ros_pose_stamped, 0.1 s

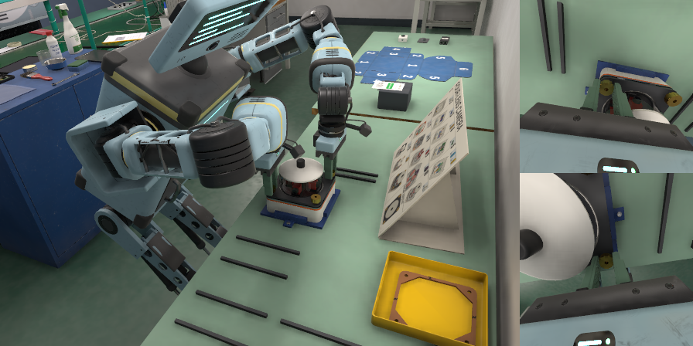R 343 -55 81, 0 0 -100, -2 -100 0, 23. L 475 59 81, 0 1 -100, -11 -99 0, 23. Base. Camera 668 -869 700, -33 77 -55, 93 35 -7
right_pose: {position: {x: 0.3430, y: -0.0554, z: 0.0814}, orientation: {x: -1.000, y: 0.011, z: 0.002, w: 0.000}}
right_gripper: {position: 0.0230}
left_pose: {position: {x: 0.4752, y: 0.0588, z: 0.0806}, orientation: {x: -0.999, y: 0.053, z: 0.003, w: 0.003}}
left_gripper: {position: 0.0231}
base: {forward: 0.0000, left: 0.0000, turn_left: 0.000}

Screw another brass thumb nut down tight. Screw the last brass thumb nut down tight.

right_pose: {position: {x: 0.3422, y: -0.0547, z: 0.0815}, orientation: {x: -0.972, y: 0.236, z: 0.002, w: 0.001}}
right_gripper: {position: 0.0000}
left_pose: {position: {x: 0.4752, y: 0.0590, z: 0.0806}, orientation: {x: -0.960, y: 0.280, z: 0.004, w: -0.001}}
left_gripper: {position: 0.0000}
